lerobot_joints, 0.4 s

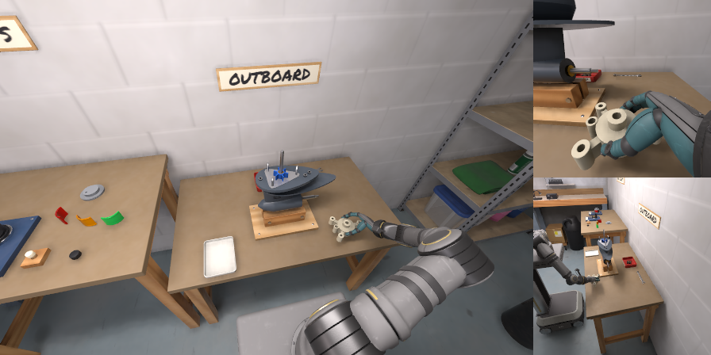R joints 77 70 24 81 48 49 -73, 429 -276 74, 19 70 -69, 96 -27 0, 61, tips 13 4 105, 18 77 105, 3 79 105. Torso joints 541. Base. Head -12 44. Camera 20 140 817, 70 -15 -69, -21 -98 0
{"j1.pos": 77.2, "j2.pos": 69.6, "j3.pos": 24.0, "j4.pos": 81.1, "j5.pos": 47.6, "j6.pos": 48.9, "j7.pos": -73.3, "grip.pos": 76, "thumb_x.pos": 12.6, "thumb_y.pos": 4.5, "thumb_z.pos": 104.6, "index_x.pos": 18.1, "index_y.pos": 77.2, "index_z.pos": 105.4, "middle_x.pos": 3.2, "middle_y.pos": 78.8, "middle_z.pos": 105.1, "t1.pos": 540.5, "forward.pos": 0.0, "left.pos": 0.0, "turn_left.pos": 0.0, "pan.pos": -11.9, "tilt.pos": 44.0}

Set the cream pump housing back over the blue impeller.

{"j1.pos": 77.6, "j2.pos": 67.1, "j3.pos": 24.6, "j4.pos": 83.5, "j5.pos": 47.9, "j6.pos": 48.8, "j7.pos": -72.8, "grip.pos": 57, "thumb_x.pos": 14.6, "thumb_y.pos": 33.9, "thumb_z.pos": 100.1, "index_x.pos": 16.9, "index_y.pos": 57.8, "index_z.pos": 105.2, "middle_x.pos": 3.4, "middle_y.pos": 68.7, "middle_z.pos": 104.6, "t1.pos": 540.6, "forward.pos": 0.1, "left.pos": 0.0, "turn_left.pos": 0.0, "pan.pos": -11.9, "tilt.pos": 44.0}
